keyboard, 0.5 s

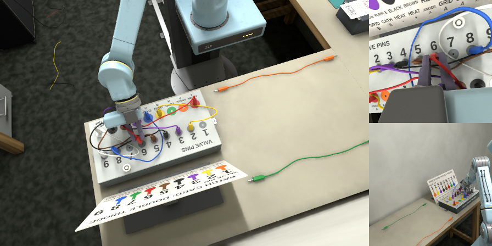R -176 666 270, 18 76 -63, -96 1 -27, 13. Camera 780, -6 91 42, 100 7 0

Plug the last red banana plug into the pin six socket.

> a1 f13 w2 x13
